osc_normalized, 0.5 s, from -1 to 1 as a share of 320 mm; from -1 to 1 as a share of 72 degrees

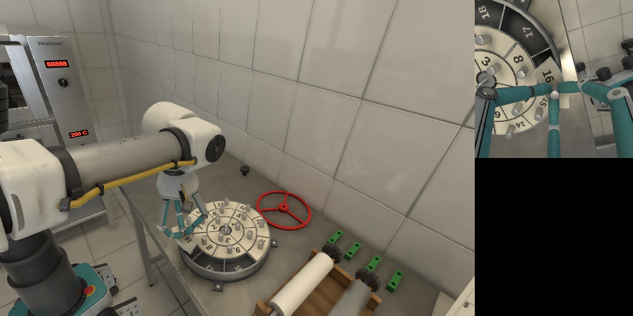R 255 -495 87, 7 5 -100, -53 85 1, 9, tips 0 -10 199, 11 6 199, -9 5 199. Base. Camera 6 -819 543, 70 50 -51, 61 -79 7

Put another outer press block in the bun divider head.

[0.021, -0.029, -0.018, 0.004, 0.040, -0.148, 1.00, 0.000, 0.000, 0.000, 0.000, 0.000, 0.000, 0.000, 0.000, 0.000, 0.000, 0.000, 0.000]
